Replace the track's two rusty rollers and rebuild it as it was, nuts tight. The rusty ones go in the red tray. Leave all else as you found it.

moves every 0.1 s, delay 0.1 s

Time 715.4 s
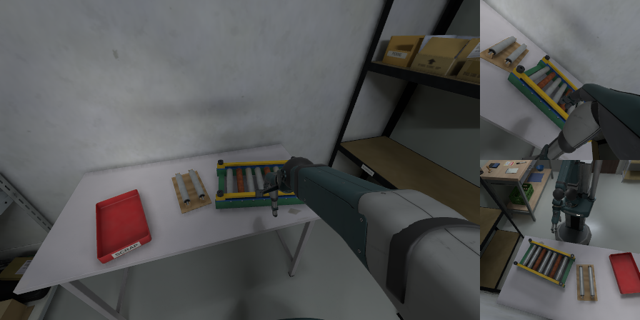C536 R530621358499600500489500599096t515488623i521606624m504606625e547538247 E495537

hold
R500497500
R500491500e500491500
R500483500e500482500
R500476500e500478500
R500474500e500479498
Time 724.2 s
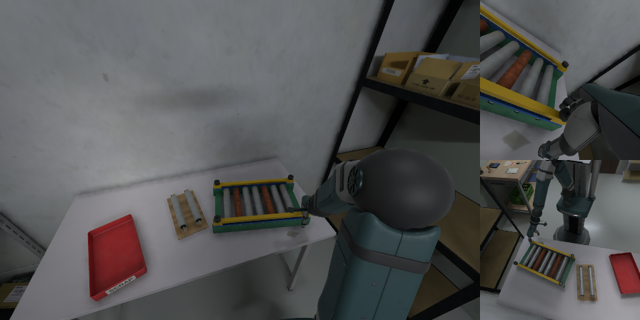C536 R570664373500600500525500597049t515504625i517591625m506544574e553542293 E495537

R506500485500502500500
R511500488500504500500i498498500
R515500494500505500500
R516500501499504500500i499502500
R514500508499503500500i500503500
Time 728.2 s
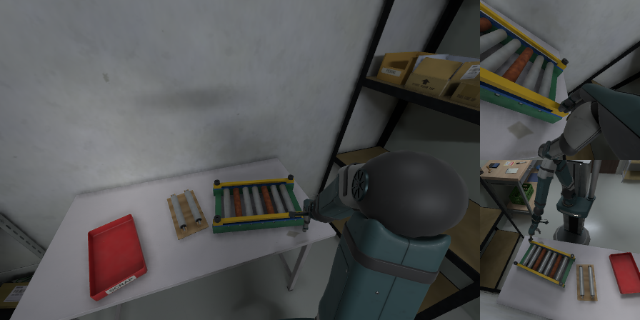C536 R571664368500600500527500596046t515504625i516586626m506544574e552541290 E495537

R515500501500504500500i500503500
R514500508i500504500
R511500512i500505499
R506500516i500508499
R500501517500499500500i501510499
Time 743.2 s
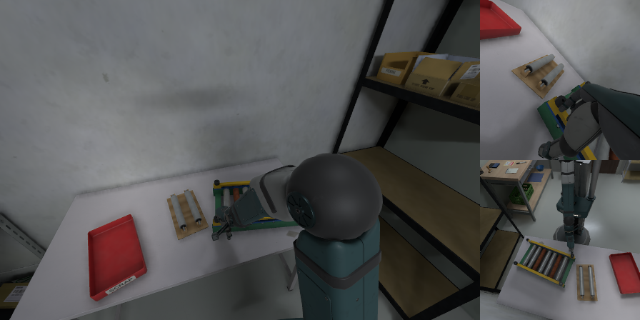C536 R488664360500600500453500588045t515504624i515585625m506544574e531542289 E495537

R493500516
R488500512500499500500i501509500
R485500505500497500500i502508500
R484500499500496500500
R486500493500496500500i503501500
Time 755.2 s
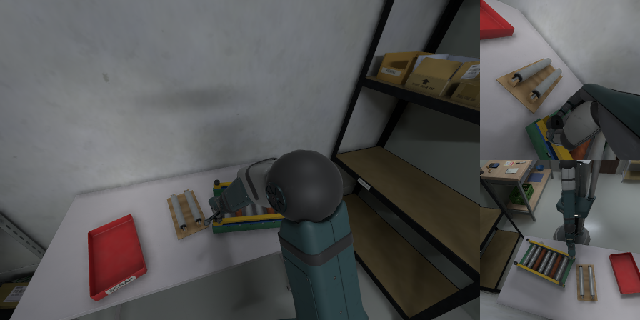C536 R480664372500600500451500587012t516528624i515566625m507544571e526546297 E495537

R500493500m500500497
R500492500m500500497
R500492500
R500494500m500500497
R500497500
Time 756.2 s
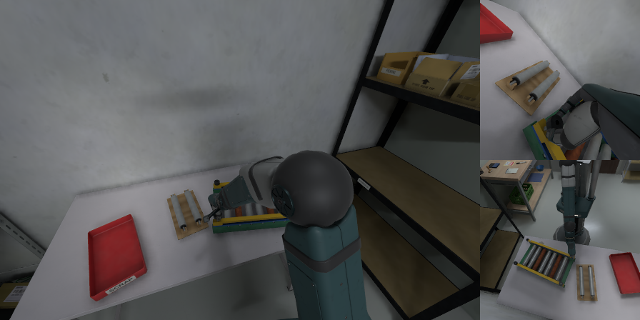C536 R480660371500600500451500587012t516528624i516566625m507544563e527544294 E495537

R477502482500493500500
R470506476500491500500
R471517477500492500500
R476530482500494500500
R485541489500496500500
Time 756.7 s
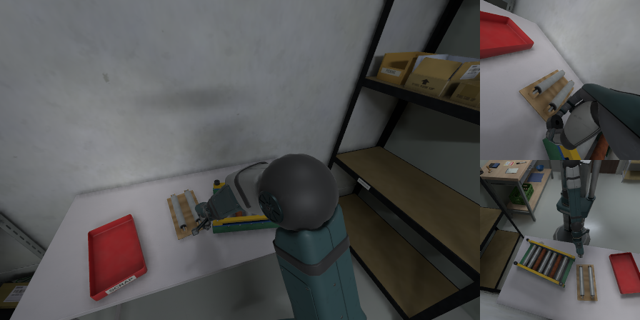C536 R468665362500600500441500580012t516528624i516566625m507545563e523545294 E495537

R493544495
R499537498
R500525499
R500517499
R500511500t501513496i502486496
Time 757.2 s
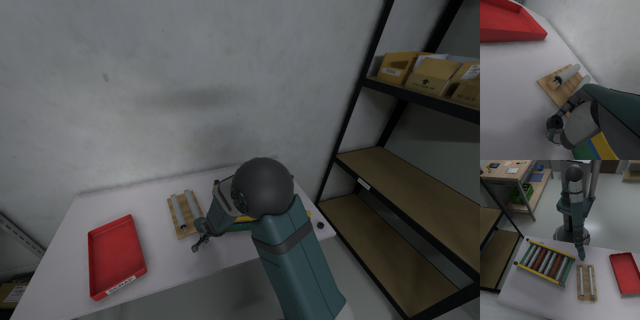C536 R465683360500600500439500579012t516528624i516566625m507545563e513554304 E495537

R500506500t500505499i500495499
Rt500499500i500501500
Rt500497500i500503500
R500500500t500495500i500505500
Rt500492500i500508500m500499505
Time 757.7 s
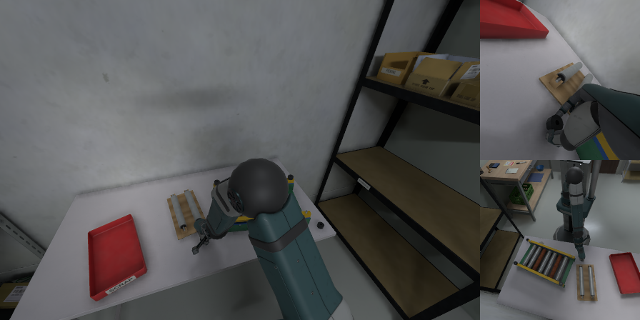C536 R465686360500600500439500579016t515525624i516568625m507545563e512556306 E495537

Ri500506500m500498507
Rm500498507
Rm500500506
hold
Ri499500500m500501503
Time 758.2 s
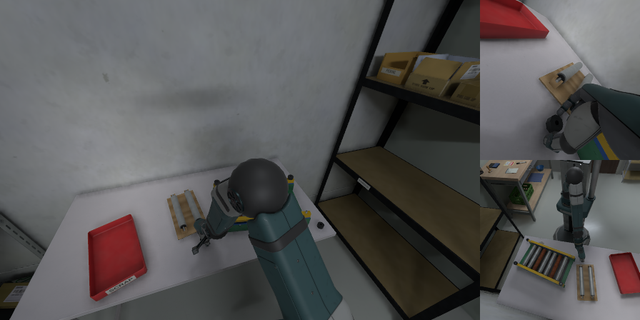C536 R465686360500600500439500579026t515518624i516575625m507543572e511556306 E495537

hold
hold
R500495500
R500488500
R500481500
R500476500
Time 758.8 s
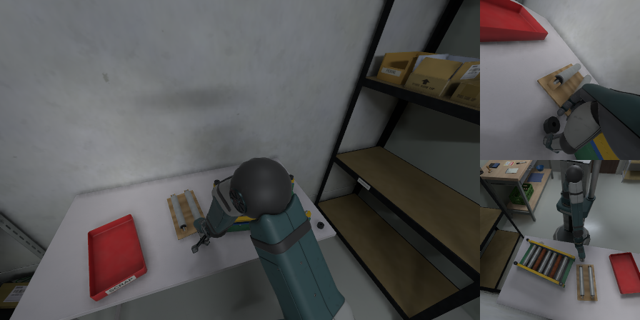C536 R465682360500600500439500579026t515518624i515575625m507544574e512555305 E495537

R500479500
R500485500
R500492500
hold
hold
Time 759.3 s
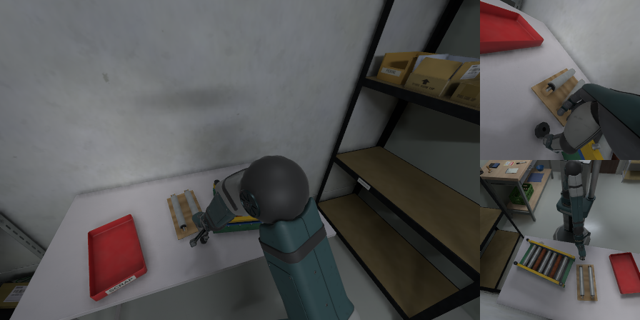C536 R465674360500600500439500579026t515518624i515575625m507544574e517550299 E495537

hold
Rt500499501i500502501
Rt500493502i500509502
Rt500483502i500519501
Rt500476499i501524498
Rt500478497i501520497
hold
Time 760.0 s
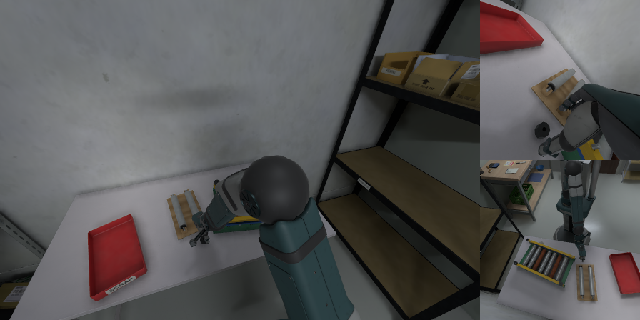C536 R465674360500600500439500579053t515501626i515595626m507544574e517550299 E495537

Ri500504499
hold
hold
R501494500t500511501i500489501
R503488500500501500500
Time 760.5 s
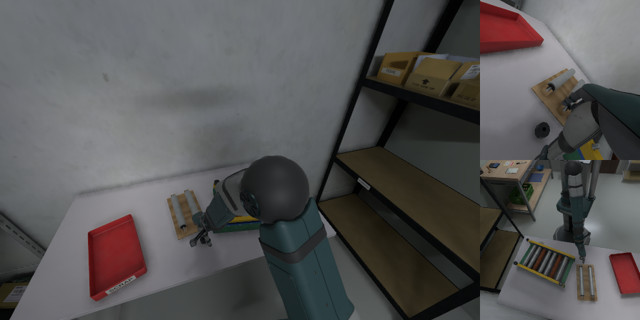C536 R465674360500600500439500579072t515488623i516606624m507544574e517550299 E495537

R510482502500502500500t500513500i500486497
R520480506500504500500t500510495i500487488
R534484509500508500500t500512488i501486483
R545491511500510500500t500512484i500489487
R550495513500511500500t501510487i501490494
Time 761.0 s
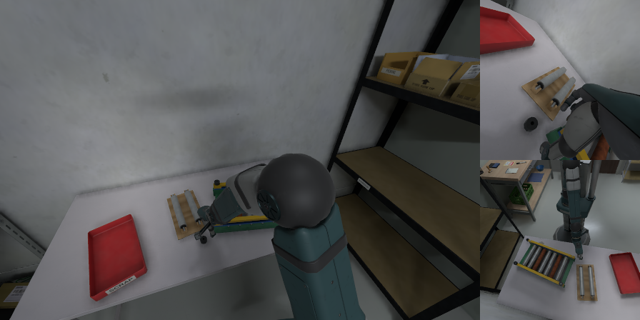C536 R473666362500600500444500583039t516508619i516581613m507544574e523545294 E495537

R552496514500512499500t501512493i501491499
R553496515500513499500i501495500
R554496515500513499500t500504499i500497500
R554496514500513499500
R554496514500513499500
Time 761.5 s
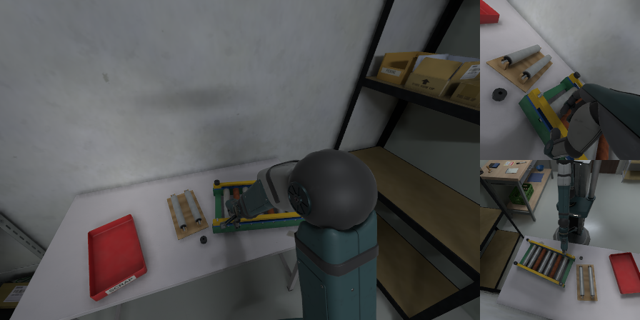C536 R499664369500600500463500593018t517524606i517569608m507544574e533542292 E495537

R553496514500513499500
R551497514500512499500t500501500i500497499m500500499
R543503511500510499500t501503500i500499500m499500500
R533510508500507499500t500502499i500497499
R519513505501504499500t501501500i500501500m500500501
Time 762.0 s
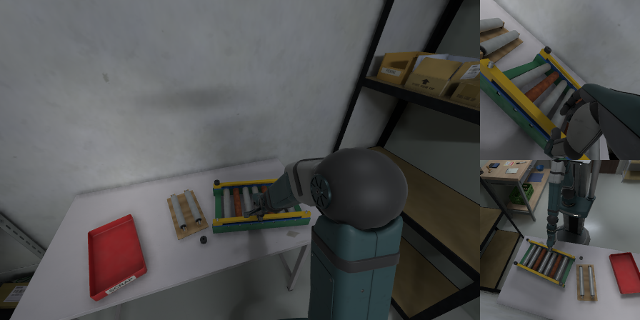C536 R523663375500600500484500599016t517524606i517567607m506544574e540542293 E495537

R509513503
R504508501t500500501
R502503500
hold
hold
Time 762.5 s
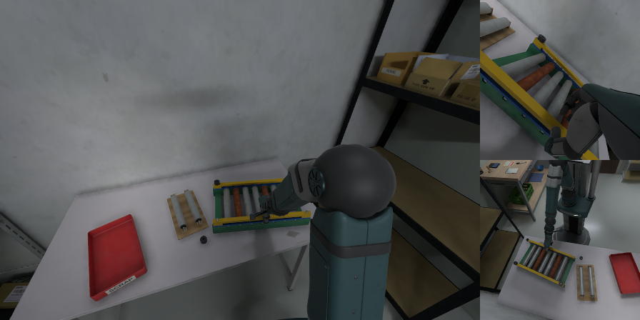C536 R529668377501600500488500599015t517526607i517568607m506544574e541544297 E495537

R500504500
R500507500
R500510500
R500512500
R500512499
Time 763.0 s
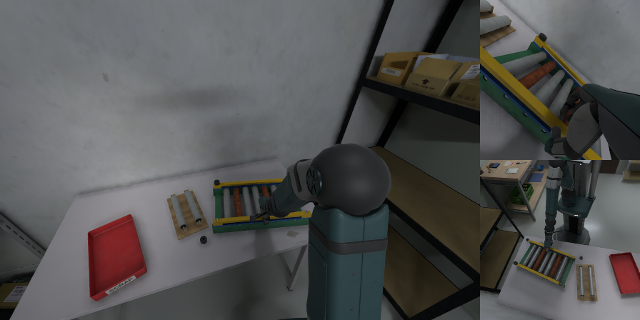C536 R529670377501600500488500599015t517526607i517568607m506544574e541545300 E495537

R500509500
hold
R500501500
hold
Rt500505500i500496501
hold
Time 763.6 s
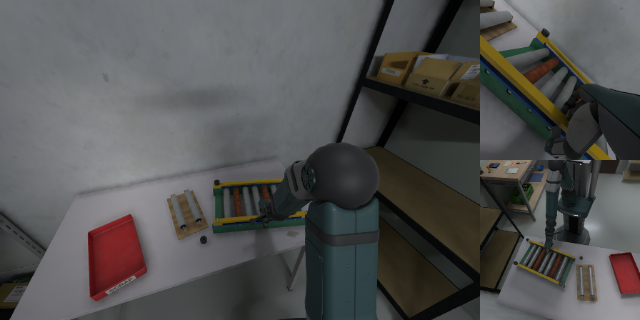C536 R529674377501600500488500599015t517526607i517568607m506544574e540546303 E495537

Ri501495500
Ri501494500
Rt501502500
Ri500500499
Rt500503499i500501499
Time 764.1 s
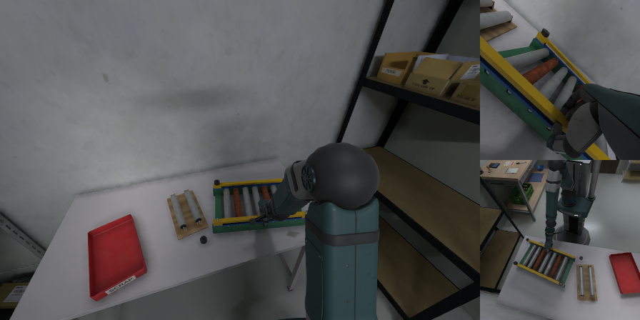C536 R529674377501600500488500599007t518531607i518562609m506544574e540546303 E495537

Rt500505497i501491496m500500498
Rt501512493i503483492m500500497
Rt502518489i504479487m500500497
R501498500i504481488m500500497
R501493500503501501500t502518490i504480488m500500497
R500492500504500501500m500500497
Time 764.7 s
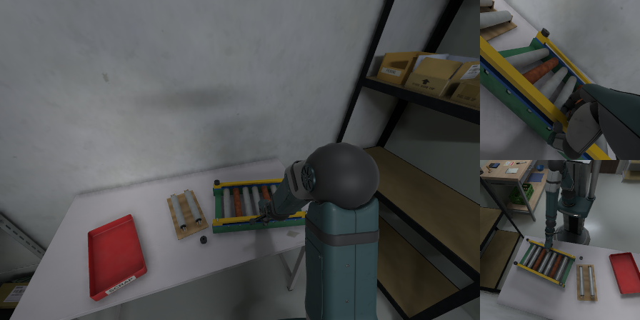C536 R529674377501600500488500599003t518534605i519560607m506544571e540546303 E495537

R500495500502500500500m500500497
R500499500
Rm500500497
hold
Rm500500497
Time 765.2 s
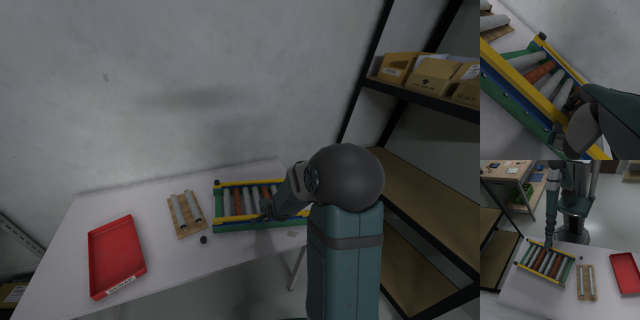C536 R529672377500600504488496599003t518533606i518559608m507544566e541545301 E495537

R499499500
R499497500
R500494500m500501499
R500492500
R500491500499500500500
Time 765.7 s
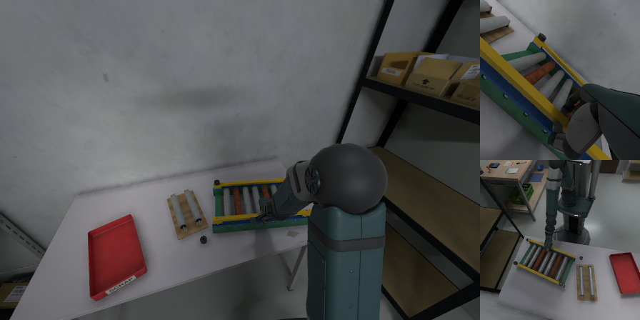C536 R529671377500600504488496599004t518533606i518559608m507544563e541545300 E495537

R500492500
hold
hold
hold
R500494500
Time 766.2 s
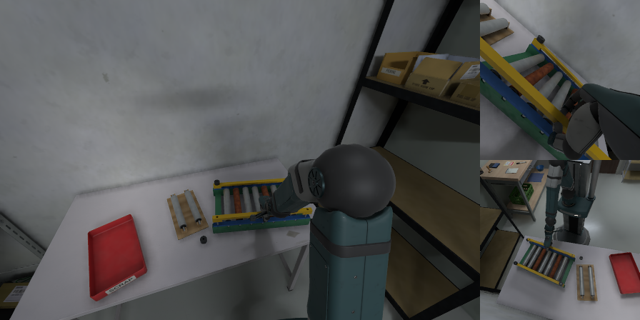C536 R529668377500600503488497599004t518533606i518559608m507545563e541544298 E495537

R500488500
R500486500501500500500
R500487500
R500492500
hold
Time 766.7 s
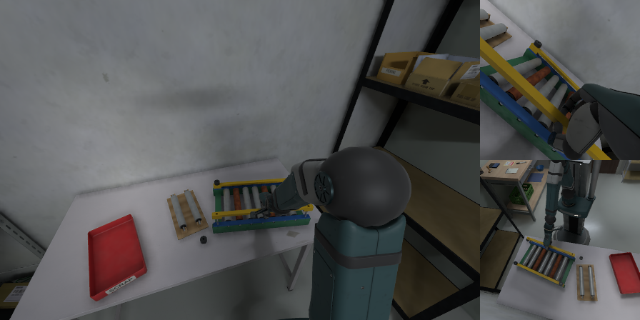C536 R529663377500600504488496599004t518533606i518559608m507545563e541542293 E495537

R500499500
hold
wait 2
R500496500
R500491501
R500484502
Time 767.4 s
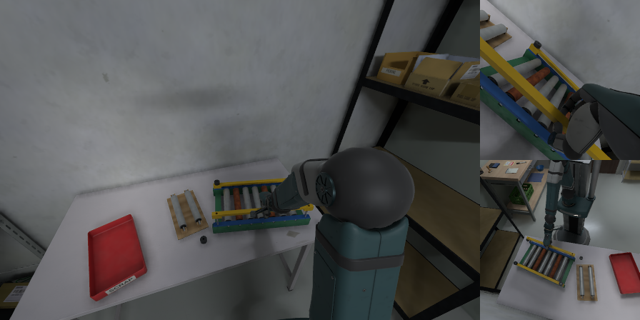C536 R529662377500600504488497599004t518533606i518559608m507545563e542542292 E495537

R499482505
R498486513
R497493523
R496498535
R495500543
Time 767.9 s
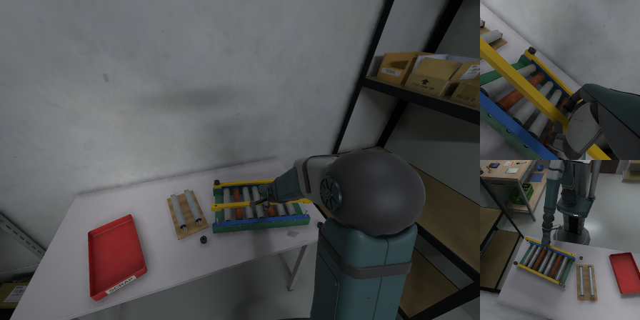C536 R528655383500600503488497599004t518533606i518559608m507545563e542541291 E495537

R494500548500500500500
R493500551
R493500552
R493500553
R493499553
